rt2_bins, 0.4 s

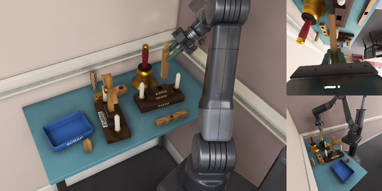R 466 -251 253, 35 65 -67, -93 29 -20, 21. Camera -128 536 971, 49 -53 -70, -72 -70 3

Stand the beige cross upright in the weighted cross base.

0 132 136 116 164 153 116 230
